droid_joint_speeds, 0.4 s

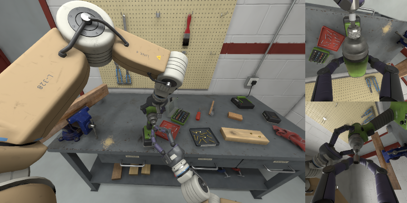R joints 57 -1 -120 83 60 -9 -92, 384 173 270, 46 83 31, -36 49 -79, 11, tips 0 -13 145, 0 14 146. L joints 129 3 -130 89 -75 20 108, 476 239 277, 25 37 -89, -57 80 17, 51, tips 0 34 146, 0 -34 147. Torso joints 559. Camera 100 42 627, 74 38 -55, 45 -89 0

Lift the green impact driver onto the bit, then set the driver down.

[0.00, -0.03, 0.03, -0.09, -0.04, 0.02, 0.06, 1.00, 0.000, 0.000, 0.000, 0.000, 0.000, 0.000, 0.00, 0.00, 0.00, 0.00, 0.00, 0.00, 0.00, 0.72, 0.000, 0.000, 0.000, 0.000, 0.000, 0.000, 0.000]
